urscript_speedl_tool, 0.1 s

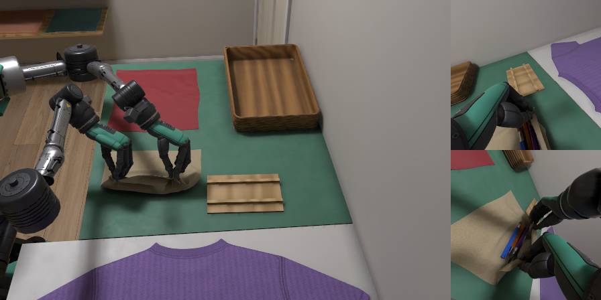R -272 877 873, 2 91 -42, 100 0 3, 0, tips 13 39 125, 21 49 125, 4 49 125, -12 47 122, -28 49 109. L -130 875 871, 1 91 -42, -100 -1 -3, 0, tips 15 -40 125, 22 -51 126, 3 -50 125, -12 -47 122, -28 -49 109. Base. Camera 937, 0 68 74, 100 0 0

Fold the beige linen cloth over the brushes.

speedl(in_tool([0.117, -0.001, -0.020, -0.01, -0.50, 0.01]), a=5) # right
rq_move(255) # right
set_thumb([0.000, 0.000, 0.000]) # right
set_index([0.000, 0.000, 0.000]) # right
set_middle([0.000, 0.000, 0.000]) # right
set_ring([0.000, 0.000, 0.000]) # right
set_little([0.000, 0.000, 0.000]) # right
speedl(in_tool([-0.119, 0.003, -0.020, 0.03, 0.49, 0.02]), a=5) # left
rq_move(255) # left
set_thumb([0.000, 0.000, 0.000]) # left
set_index([0.000, 0.000, 0.000]) # left
set_middle([0.000, 0.000, 0.000]) # left
set_ring([0.000, 0.000, 0.000]) # left
set_little([0.000, 0.000, 0.000]) # left
set_base([0.000, 0.000, 0.00])
